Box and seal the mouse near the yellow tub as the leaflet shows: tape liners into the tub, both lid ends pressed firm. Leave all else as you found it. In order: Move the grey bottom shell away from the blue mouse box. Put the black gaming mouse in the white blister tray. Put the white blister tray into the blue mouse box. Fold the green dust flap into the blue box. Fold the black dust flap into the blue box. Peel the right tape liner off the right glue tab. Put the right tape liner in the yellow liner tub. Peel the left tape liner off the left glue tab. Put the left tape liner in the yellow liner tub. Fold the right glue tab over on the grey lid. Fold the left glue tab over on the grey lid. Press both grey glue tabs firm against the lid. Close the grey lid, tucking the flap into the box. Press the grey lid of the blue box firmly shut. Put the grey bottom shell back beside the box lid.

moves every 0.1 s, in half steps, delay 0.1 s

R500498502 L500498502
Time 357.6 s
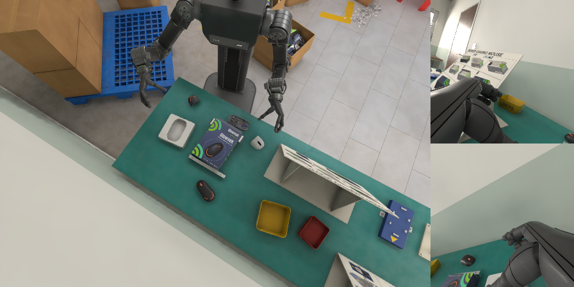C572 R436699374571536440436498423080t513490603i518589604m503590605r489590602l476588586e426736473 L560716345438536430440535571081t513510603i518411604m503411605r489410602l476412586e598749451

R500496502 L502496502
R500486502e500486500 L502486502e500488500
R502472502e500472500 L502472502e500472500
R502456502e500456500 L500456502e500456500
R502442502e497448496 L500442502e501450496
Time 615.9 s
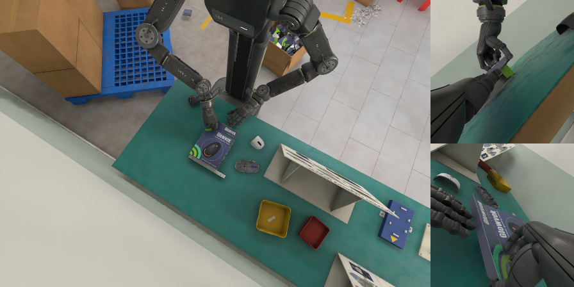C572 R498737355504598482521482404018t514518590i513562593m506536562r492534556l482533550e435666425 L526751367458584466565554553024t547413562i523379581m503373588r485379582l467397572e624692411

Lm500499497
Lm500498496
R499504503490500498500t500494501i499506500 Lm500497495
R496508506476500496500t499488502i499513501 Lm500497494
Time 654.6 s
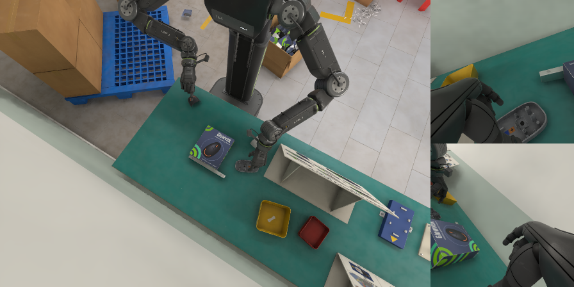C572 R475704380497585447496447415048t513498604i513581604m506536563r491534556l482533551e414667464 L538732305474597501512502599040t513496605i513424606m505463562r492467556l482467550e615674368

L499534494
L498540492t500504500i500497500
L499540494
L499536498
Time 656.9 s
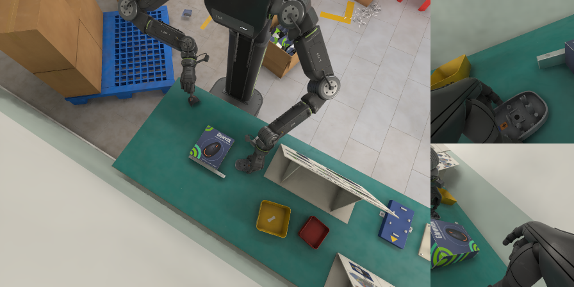C572 R475704380497585447496447415048t513498604i513581604m506536563r491534556l482533551e414667464 L538744303474597502512502599039t513499604i512431605m505463562r492467556l482467550e610680370

Lt500484500
Lt500482499i501513498m500500497r500500498l501500498
Lt500483499r500500498l501500498
Lm500500497r500500498
Lr500500498l500500498
hold
Lm500500498r500500498l500500498
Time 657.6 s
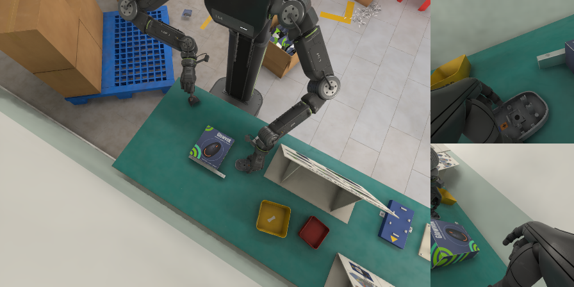C572 R475704380497585447496447415048t513498604i513581604m506536563r491534556l482533551e414667464 L538744304474597502512502599038t513498604i513433605m505463556r492466550l483467546e610680370

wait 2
Lm500499498r499499499l500499499
L501488502
L501470502
L502442508
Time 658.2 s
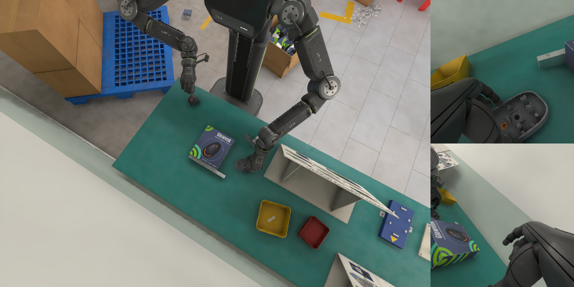C572 R475704380497585447496447415048t513498604i513581604m506536563r491534556l482533551e414667464 L538744303474597502512502599038t513497604i513432605m505462553r492466548l482466544e610680370

L502422519r500499499l500499499
L501410535500502500500
L497412555500506500500
L493434583500514500500e545452505
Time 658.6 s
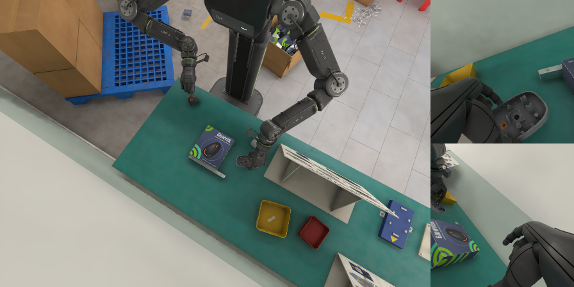C572 R475704380497585447496447415048t513498604i513581604m506536563r491534556l482533551e414667464 L538731307474597501513502599037t513497604i513432605m505462553r492465547l482465543e615675369

L488462610500520500500e544458512
L484484629500526500500
L483496637503528501500
L482498639503530501500
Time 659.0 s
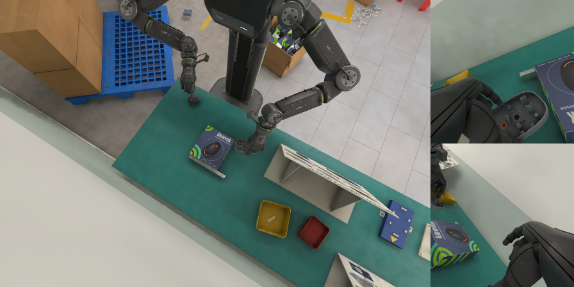C572 R475704380497585447496447415048t513498604i513581604m506536563r491534556l482533551e414667465 L536725324475597503524503597037t513497604i513432605m505462553r492465547l482465543e622668371

L482500639503530501500
L482502637502528499500
L483508632502526499500
L486528611500522500500
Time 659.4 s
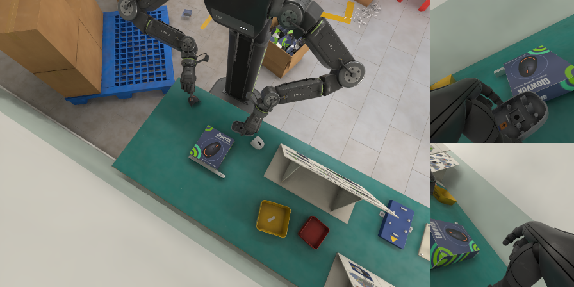C572 R475704380497585447496447415048t513498604i513581604m506536563r491534556l482533551e414667465 L533725347476597508539503592037t513497604i513432605m505462553r492465547l482465543e626666374

L489548583501518502500
L493568550
L498574523
L500556509
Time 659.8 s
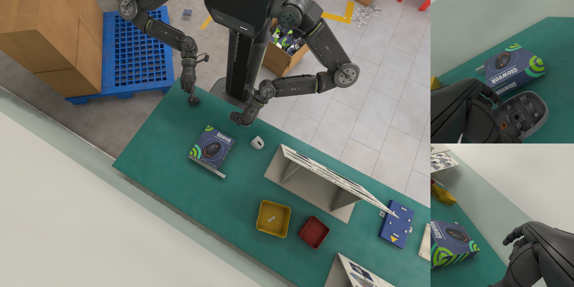C572 R475704380497585447496447415048t513498604i513581604m506536563r491534556l482533551e414667464 L531735360476597510548502588037t513497604i513432605m505462553r492465547l482465543e626673380

L500530504
hold
hold
hold
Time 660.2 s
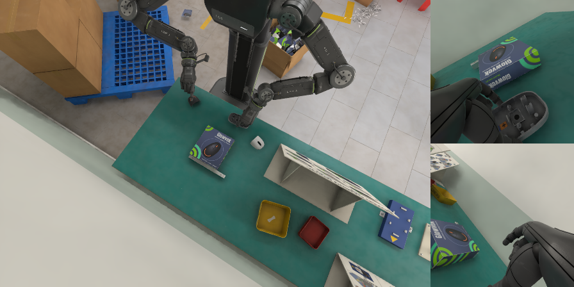C572 R475704380497585447496447415048t513498604i513581604m506536563r491534556l482533551e414667464 L531739360476596510548502588037t513497604i513432605m505462553r492465547l482465543e626675381

L501514502
L500530500
L501536502
L501530502
L501518502
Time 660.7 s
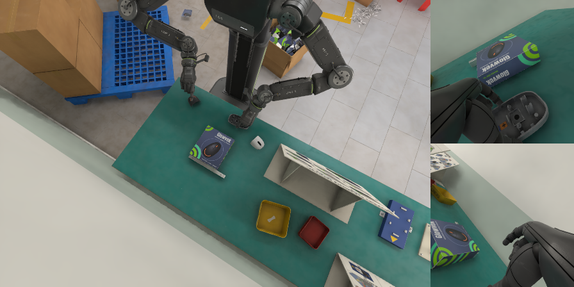C572 R475704380497585447496447415048t513498604i513581604m506536563r491534556l482533551e414667464 L531743360476596511548502588037t513497604i513432605m505462553r492465547l482465543e625678383

hold
hold
hold
L500500500500500500500
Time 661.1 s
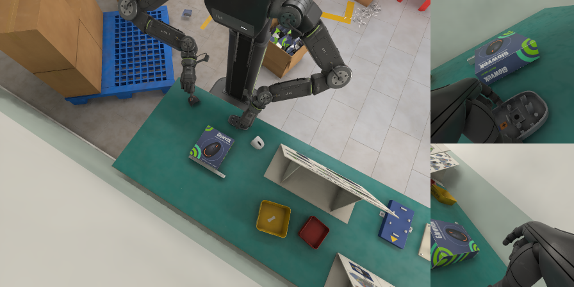C572 R475704380497585447496447415048t513498604i513581604m506536563r491534556l482533551e414667464 L531744360476596511548502588037t513497604i513432605m505462553r492465547l482465543e624678383

hold
hold
hold
L501498502500500500500
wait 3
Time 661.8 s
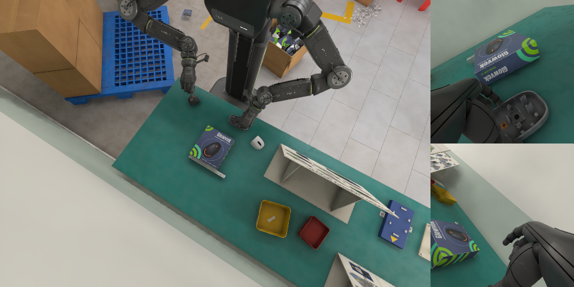C572 R475704380497585447496447415048t513498604i513581604m506536563r491534556l482533551e414667464 L531744360476596512548501588037t513497604i513432605m505462553r492465547l482465543e624678382

Lt501485500r500499500
Lt501493501i501506500
Lt500501500i500499500r500501500
Lr500501500
Lt500501500i500499500
Lt500502500i500498500
Lt500503500i500497500
Lt500507500i500489500m500501504r500500502l500501503
Lt500504500m500501506r500501505
